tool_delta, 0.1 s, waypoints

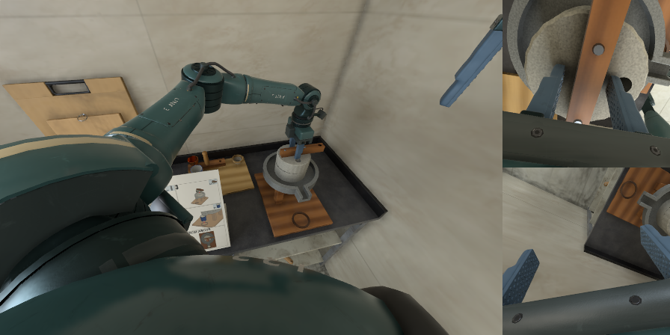R 294 83 171, 0 100 0, -77 0 63, 110. L 167 412 499, 1 100 0, 22 0 -98, 46. Base. Head 39 45. Camera 654, 0 71 71, 100 0 0

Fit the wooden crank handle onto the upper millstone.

L498500485 B500500499 E497499
